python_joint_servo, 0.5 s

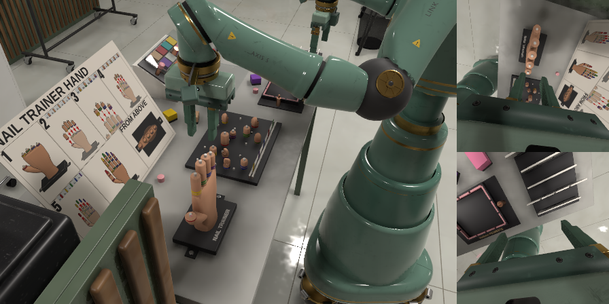R joints 6 -1 -9 100 48 -132 57, 366 -189 107, 0 0 -100, 0 -100 0, 110. L joints 10 49 14 89 99 -138 -37, 360 551 247, 0 0 -100, 99 17 0, 30. Torso joints 498. Base. Camera 46 1017 693, 36 -65 -67, -87 -49 1
right.servo_j([0.105, -0.016, -0.153, 1.750, 0.841, -2.308, 0.998])
right.gripper.move(0.110)
left.servo_j([0.174, 0.848, 0.244, 1.560, 1.726, -2.417, -0.654])
left.gripper.move(0.030)
torso.move(0.498)
base.move(0.000, 0.000, 0.000)

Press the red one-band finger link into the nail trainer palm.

right.servo_j([0.105, -0.016, -0.152, 1.751, 0.842, -2.309, 0.998])
left.servo_j([0.248, 0.664, 0.035, 1.627, 1.548, -2.352, -0.514])
